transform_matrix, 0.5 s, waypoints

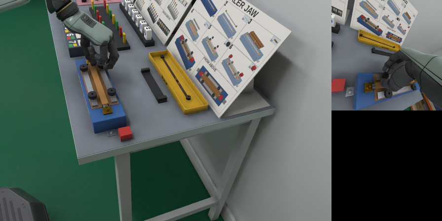R 603 29 876, -1 0 -100, 75 -67 0, 25, tips 19 34 148, 31 79 150, 8 79 149, -13 48 79. Base. Camera 375 -690 1361, 42 61 -68, 86 -51 7
matrix: 0.666 0.746 -0.006 0.603 0.746 -0.666 -0.004 0.029 -0.007 -0.002 -1.000 0.876; gripper: 0.025; thumb: 0.019 0.034 0.148; index: 0.031 0.079 0.150; middle: 0.008 0.079 0.149; ring: -0.013 0.048 0.079
base: 0.000 0.000 0.000

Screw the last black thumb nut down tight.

matrix: 0.147 0.989 0.003 0.602 0.989 -0.147 -0.003 0.026 -0.002 0.003 -1.000 0.876; gripper: 0.026; thumb: 0.019 0.035 0.148; ring: -0.013 0.048 0.080
